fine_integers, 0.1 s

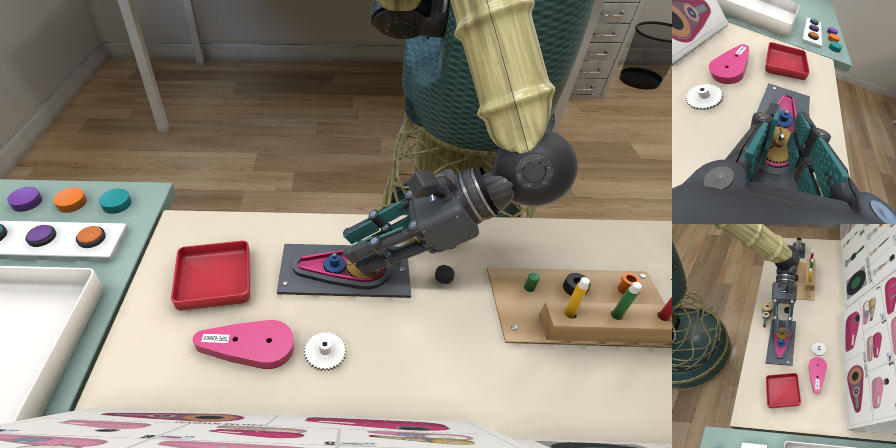R 729 -222 849, 11 -80 -59, -99 -14 1, 23. Camera 1164 -184 1311, -71 -12 -69, -17 99 -1
72933,-22166,84886,17895,-15565,8972,2265

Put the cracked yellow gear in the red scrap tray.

72930,-22171,84917,17906,-15563,8979,0
